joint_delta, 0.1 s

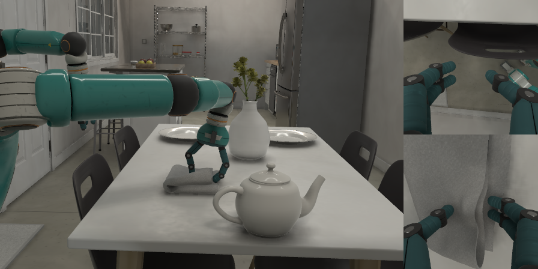R joints 113 45 -80 49 -75 88 -105, 650 -167 780, -14 14 -98, 68 -71 -20, 51, tips 0 -35 145, 12 33 146, -12 34 147. L joints 128 76 -80 120 -80 86 -64, 472 170 905, 14 0 -99, -73 -68 -11, 45, tips 0 31 146, 12 -31 147, -12 -31 147. Torso joints 340. Camera -246 -1051 1140, 69 70 -19, 71 -70 2

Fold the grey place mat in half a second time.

R500502500505500499503499t500502500i500498500m500498500 L500500500500500500500501t500500500i500500500m500500500
